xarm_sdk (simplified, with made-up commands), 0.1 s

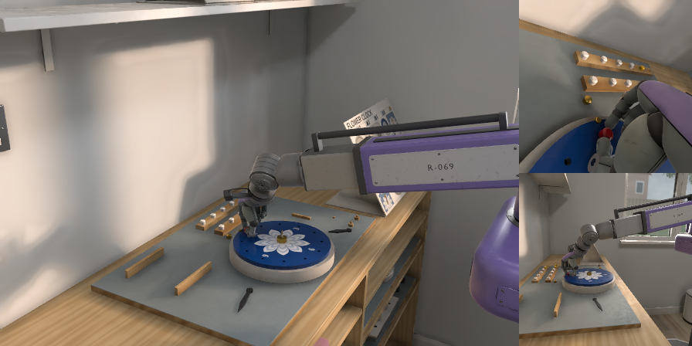R 704 -5 55, 0 0 -100, 76 -65 0, 0, tips 18 34 104, 18 62 105, 6 34 81, -8 30 74, -18 32 66. Base. Camera 25 978 650, 52 -79 -34, -83 -55 1
arm.set_servo_cartesian([704.3, -5.5, 54.7, -179.9, 0.0, 49.2])
arm.set_gripper_position(0)
arm.move_thumb(17.6, 33.5, 103.6)
arm.move_index(18.4, 62.1, 104.6)
arm.move_middle(6.4, 34.4, 81.2)
arm.move_ring(-8.0, 30.0, 73.6)
arm.move_little(-17.6, 31.7, 66.1)
base.move(0.0, 0.0, 0.0)

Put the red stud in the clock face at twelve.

arm.set_servo_cartesian([703.7, -5.3, 60.9, -179.9, -0.1, 49.2])
arm.set_gripper_position(20)
arm.move_thumb(17.7, 32.2, 103.5)
arm.move_index(18.4, 64.1, 104.6)
arm.move_middle(6.3, 34.0, 81.6)
arm.move_ring(-8.2, 29.8, 72.9)
arm.move_little(-16.9, 31.9, 66.3)
base.move(0.3, -0.2, 0.0)
